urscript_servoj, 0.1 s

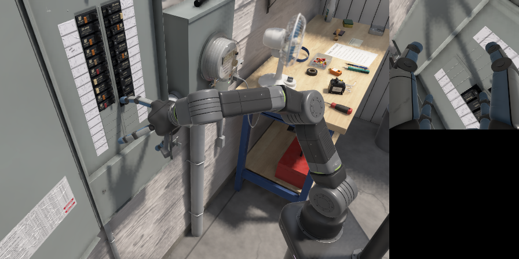R joints 59 31 92 73 97 -82 -116, 608 -148 1279, 59 -57 -57, 42 -39 82, 150, tips 0 -86 147, 86 0 147, 12 85 146, -86 0 147. Camera 578 544 1836, -13 -75 -65, -99 17 0
servoj([1.0257, 0.5435, 1.6067, 1.2692, 1.6948, -1.4286, -2.0322])
rq_move(0)
set_thumb([0.000, -0.086, 0.147])
set_index([0.086, 0.000, 0.147])
set_middle([0.012, 0.085, 0.146])
set_ring([-0.086, 0.000, 0.147])

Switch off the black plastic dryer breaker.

servoj([1.0937, 0.5377, 1.6439, 1.2974, 1.7063, -1.4220, -2.0158])
set_middle([-0.004, 0.086, 0.146])
